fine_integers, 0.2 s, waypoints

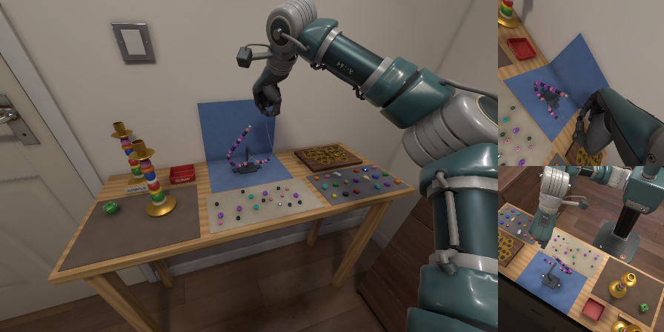R 605 -241 233, -2 -25 -97, 97 23 -8, 1, tips 18 34 106, 18 57 108, 6 44 68, -10 41 60, -21 40 54. Base. Head -18 33. Camera 138 -30 400, 79 -25 -55, -30 -95 0
60533,-24088,23321,18416,23562,-3190,104,1788,3424,10593,1849,5661,10782,646,4396,6783,-997,4124,6043,-2142,4020,5448,0,0,0,-3083,5826

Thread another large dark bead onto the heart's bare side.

63482,-23927,22701,18062,23446,-3522,0,1833,3601,10462,1862,5404,10665,639,4401,6812,-1008,4145,6029,-2101,4019,5436,-17,-12,0,-3089,5826
